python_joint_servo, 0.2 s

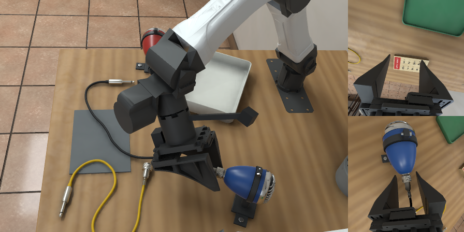R joints 32 34 86 60 53 51, 316 13 65, -31 51 -80, 39 84 38, 48. L joints 0 26 75 80 89 1, 398 294 112, -2 -2 -100, -2 100 -2, 75. Camera 493 394 663, -14 -66 -74, -99 11 9
right.servo_j([0.559, 0.588, 1.502, 1.043, 0.930, 0.897])
right.gripper.move(0.048)
left.servo_j([0.004, 0.445, 1.315, 1.398, 1.546, 0.019])
left.gripper.move(0.075)

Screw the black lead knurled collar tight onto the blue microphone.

right.servo_j([0.499, 0.434, 1.810, 0.608, 0.735, 0.879])
